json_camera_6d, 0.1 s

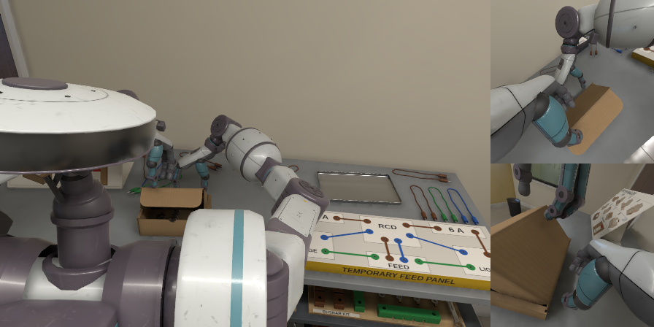R -191 96 1344, -5 96 28, -99 -7 7, 57, tips 21 19 154, 30 96 155, 6 96 155. L -256 44 1171, 0 96 27, -30 26 -92, 56, tips 21 -20 153, 30 -96 155, 6 -96 154. Base. Camera 1711, 3 -85 -53
{"right": {"position": [-0.191, 0.096, 1.344], "rotation": [-0.087, 0.280, -0.956, -0.995, -0.072, 0.070], "gripper": 0.057, "thumb": [0.021, 0.019, 0.154], "index": [0.030, 0.096, 0.155], "middle": [0.006, 0.096, 0.155]}, "left": {"position": [-0.256, 0.044, 1.171], "rotation": [0.955, 0.083, -0.283, -0.295, 0.260, -0.919], "gripper": 0.056, "thumb": [0.021, -0.020, 0.153], "index": [0.030, -0.096, 0.155], "middle": [0.006, -0.096, 0.154]}, "base": [0.000, 0.000, 0.000]}

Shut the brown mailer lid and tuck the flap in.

{"right": {"position": [-0.191, 0.096, 1.344], "rotation": [-0.087, 0.280, -0.956, -0.995, -0.073, 0.069], "gripper": 0.057, "thumb": [0.021, 0.019, 0.154], "index": [0.030, 0.096, 0.155], "middle": [0.006, 0.096, 0.155]}, "left": {"position": [-0.249, 0.045, 1.174], "rotation": [0.987, 0.058, -0.147, -0.157, 0.250, -0.955], "gripper": 0.056, "thumb": [0.021, -0.020, 0.153], "index": [0.030, -0.096, 0.155], "middle": [0.006, -0.096, 0.154]}, "base": [0.000, 0.000, 0.000]}
